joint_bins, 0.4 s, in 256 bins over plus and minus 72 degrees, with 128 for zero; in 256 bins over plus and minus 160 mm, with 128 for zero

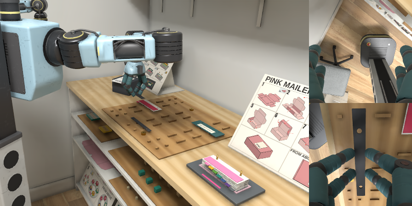R joints 105 72 -107 124 92 -85 86, 394 -273 134, 0 0 -100, 82 -57 0, 13, tips 19 -15 130, 19 14 130, -19 14 130, -19 -15 131. L joints 108 60 -93 116 -76 98 -33, 416 223 237, 0 0 -100, 0 -100 0, 112, tips 19 66 131, 19 -66 131, -19 -66 131, -19 66 131. Torso joints 672. Base. Camera -647 -794 538, 86 35 -36, 39 -92 4

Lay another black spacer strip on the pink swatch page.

127 160 132 129 123 120 98 0 128 128 128 128 128 128 128 128 128 128 128 128 128 128 128 128 128 128 128 255 128 128 128 128 128 128 128 128 128 128 128 128 128 128 128 128
